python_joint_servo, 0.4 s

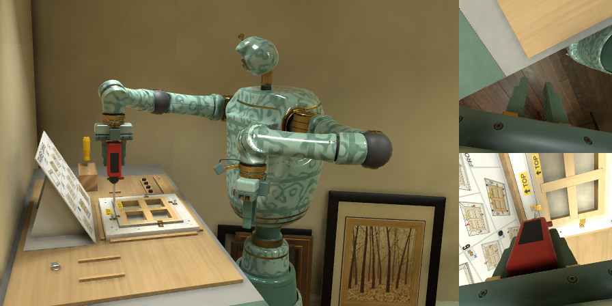R joints 100 5 -83 52 -134 123 105, 584 -54 1108, 0 0 -100, -98 18 0, 42. L joints 102 84 -95 121 -125 111 -49, 365 398 1044, 0 0 -100, -77 -63 0, 24. Torso joints 364. Base. Camera 944 1240 1450, -50 -83 -22, -86 51 5
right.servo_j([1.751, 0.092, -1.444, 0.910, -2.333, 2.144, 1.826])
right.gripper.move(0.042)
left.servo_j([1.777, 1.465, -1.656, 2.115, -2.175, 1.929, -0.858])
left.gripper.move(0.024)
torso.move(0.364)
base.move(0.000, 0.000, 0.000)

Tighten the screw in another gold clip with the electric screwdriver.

right.servo_j([1.748, 0.090, -1.449, 0.891, -2.336, 2.133, 1.811])
right.gripper.move(0.032)
